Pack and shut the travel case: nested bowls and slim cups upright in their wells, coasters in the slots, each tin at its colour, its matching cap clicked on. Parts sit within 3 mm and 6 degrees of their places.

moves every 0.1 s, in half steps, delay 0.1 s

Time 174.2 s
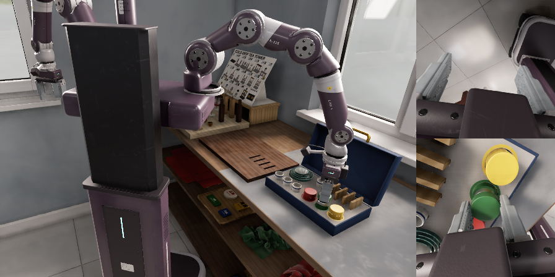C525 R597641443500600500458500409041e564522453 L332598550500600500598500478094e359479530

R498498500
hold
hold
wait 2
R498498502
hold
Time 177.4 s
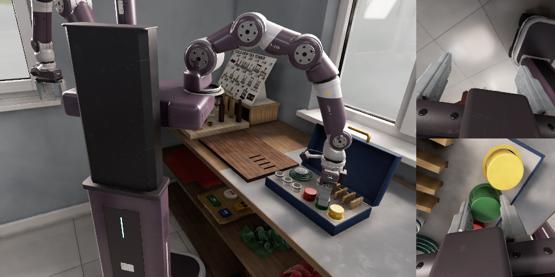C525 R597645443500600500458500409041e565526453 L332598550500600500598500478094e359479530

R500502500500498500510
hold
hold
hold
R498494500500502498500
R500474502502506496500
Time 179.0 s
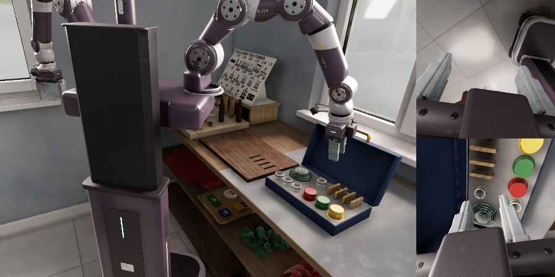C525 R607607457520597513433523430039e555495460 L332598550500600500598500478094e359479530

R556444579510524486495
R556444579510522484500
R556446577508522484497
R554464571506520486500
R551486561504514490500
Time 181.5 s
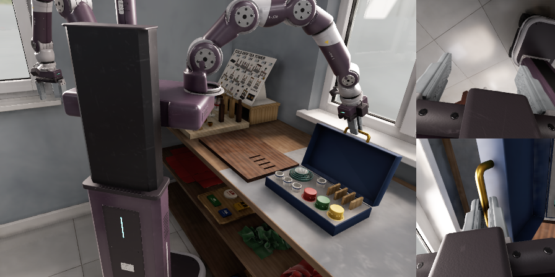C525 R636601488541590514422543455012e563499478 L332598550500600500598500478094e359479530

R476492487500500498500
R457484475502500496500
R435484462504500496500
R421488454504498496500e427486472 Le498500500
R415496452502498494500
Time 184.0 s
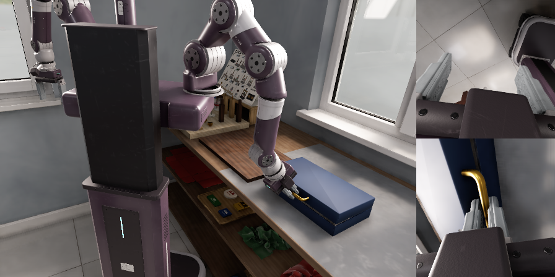C525 R573646452557579524432562460013e536530441 L332598550500600500598500478094e358479530

hold
hold
hold
R502498500500500498506
hold
hold
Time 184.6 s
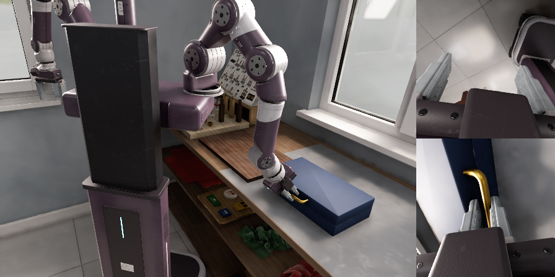C525 R573647452558578524432562460018e537532440 L332598550500600500598500478094e358479530

hold
R494490500
R482474494
R472454489500500500520
R466434489
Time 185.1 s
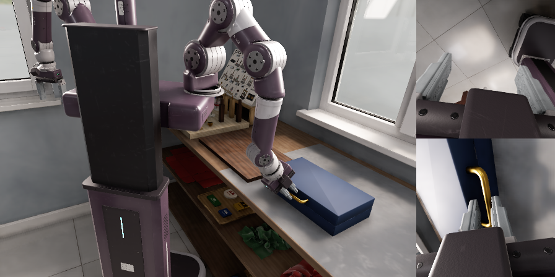C525 R571643451558578523432562460021e535529440 L332598550500600500598500478094e358479530

R472418491500500500523
R484408496
R494414502502500502511
R500430504
R502456502
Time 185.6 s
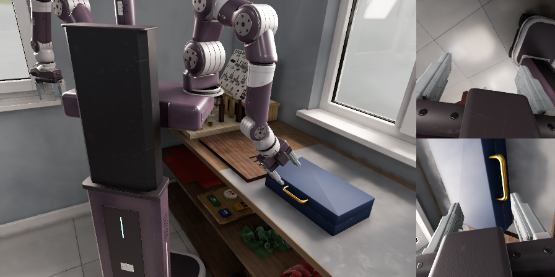C525 R566621449558579523432561460070e527508441 L331598550500600500598500478094e358479530

R502482502
hold
hold
hold
hold
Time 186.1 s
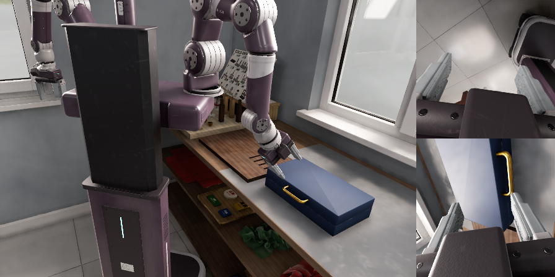C525 R566617449557578523432562461070e526503442 L332598550500600500598500478094e358479530

hold
hold
hold
hold
hold
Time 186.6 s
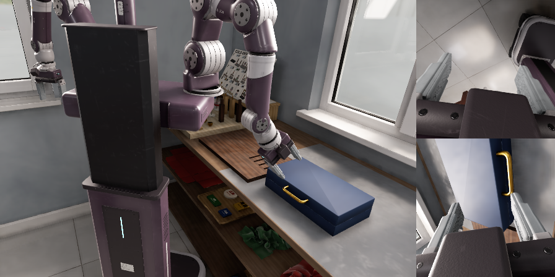C525 R566617449557578523432562461070e526503442 L332598550500600500598500478094e358479530

hold
hold
hold
hold
hold
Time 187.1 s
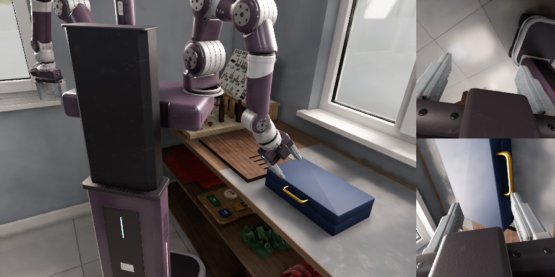C525 R566617449557578523432562461070e526503442 L332598550500600500598500478094e358479530

done
